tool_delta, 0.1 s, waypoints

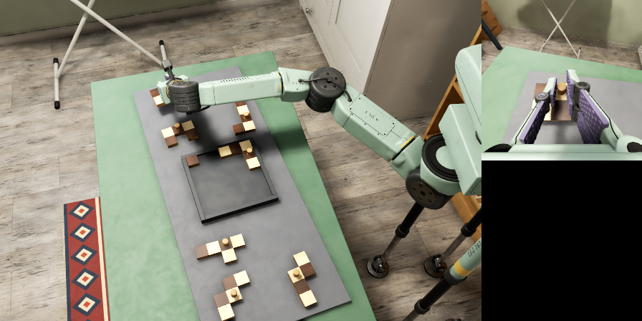R -235 1066 990, -37 58 73, 89 0 45, 15. Base. Camera 1163, -1 83 55, 100 1 0

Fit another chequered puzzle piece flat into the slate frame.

R476519429526499481486 B500500500
